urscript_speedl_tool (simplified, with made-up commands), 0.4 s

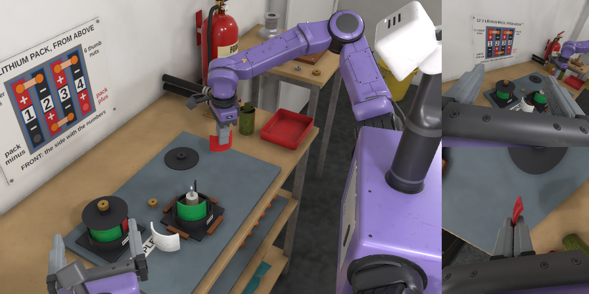R 6 741 955, -1 100 0, -34 0 94, 6. L -180 484 387, -28 7 96, 96 0 28, 94. Base. Camera 849, 0 63 78, 100 0 0

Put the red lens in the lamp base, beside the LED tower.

right: speedl(in_tool([0.049, -0.072, -0.033, 0.00, -0.02, -0.71]), a=5)
right: rq_move(239)
left: speedl(in_tool([0.000, 0.000, 0.000, 0.00, 0.00, 0.00]), a=5)
left: rq_move(0)
set_base([0.000, 0.000, 0.000])
